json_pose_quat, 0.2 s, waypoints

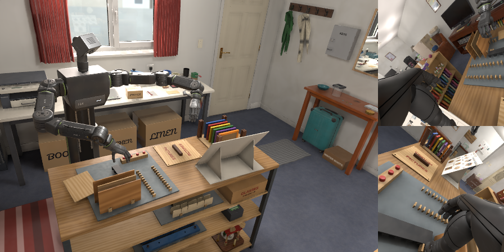R 596 -37 167, 0 0 -100, 36 93 0, 54, tips 12 6 105, 18 73 106, 3 72 105, -11 73 103, -23 75 92. L 623 425 316, 15 -15 -98, -69 69 -21, 81, tips 13 10 103, 18 -89 104, 3 -90 105, -11 -90 102, -24 -88 86. Base. Camera 1715 -583 1079, -65 59 -48, 63 77 9
{"right": {"position": [0.596, -0.037, 0.167], "rotation": [0.001, -0.182, -0.983, 0.000], "gripper": 0.054, "thumb": [0.012, 0.006, 0.105], "index": [0.018, 0.073, 0.106], "middle": [0.003, 0.072, 0.105], "ring": [-0.011, 0.073, 0.103], "little": [-0.023, 0.075, 0.092]}, "left": {"position": [0.623, 0.425, 0.316], "rotation": [0.042, -0.380, 0.919, -0.097], "gripper": 0.081, "thumb": [0.013, 0.010, 0.103], "index": [0.018, -0.089, 0.104], "middle": [0.003, -0.090, 0.105], "ring": [-0.011, -0.090, 0.102], "little": [-0.024, -0.088, 0.086]}, "base": [0.000, 0.000, 0.000]}

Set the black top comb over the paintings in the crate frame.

{"right": {"position": [0.574, -0.023, 0.135], "rotation": [0.002, -0.081, -0.997, 0.001], "middle": [0.003, 0.073, 0.105]}, "base": [0.000, -0.001, -0.001]}
